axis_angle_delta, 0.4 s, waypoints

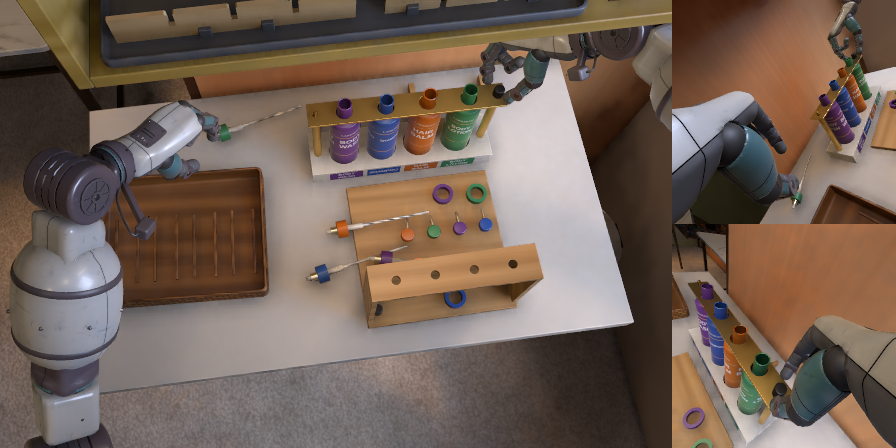R 831 -282 210, -14 20 -97, 83 56 0, 15, tips 22 33 153, 23 83 155, 9 54 92. L 742 233 270, 24 -21 -95, -71 63 -32, 20, tips 22 -30 153, 22 -86 154, 9 -54 93. Base. Camera 263 77 1195, 33 -4 -94, -13 -99 0

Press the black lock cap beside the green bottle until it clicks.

right position: -0.1 -0.1 2.0; rotation: -0.85 -0.53 0.01 1.8; gripper: 1.5; thumb: 0.0 0.0 0.0; index: 0.0 0.0 0.0; middle: 0.0 0.0 0.0
left position: 0.0 0.0 0.0; gripper: 2.0; thumb: 0.0 0.0 0.1; index: 0.0 0.0 0.0; middle: 0.0 0.0 0.0
base: 0.0 0.0 0.0
